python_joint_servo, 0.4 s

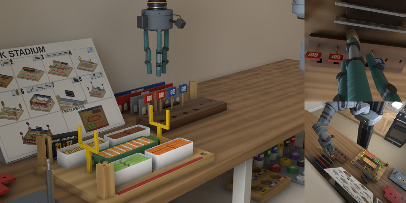R joints 5 -17 60 61 -19 70 -61, 690 84 157, 0 0 -100, 80 -60 0, 40. Torso joints 911. Base. Camera -335 1132 456, 68 -68 -27, -71 -71 0
arm.servo_j([0.095, -0.299, 1.048, 1.057, -0.337, 1.220, -1.065])
arm.gripper.move(0.040)
torso.move(0.911)
base.move(0.000, 0.000, 0.000)

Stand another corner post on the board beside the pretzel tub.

arm.servo_j([0.098, -0.303, 1.080, 1.065, -0.321, 1.172, -1.049])
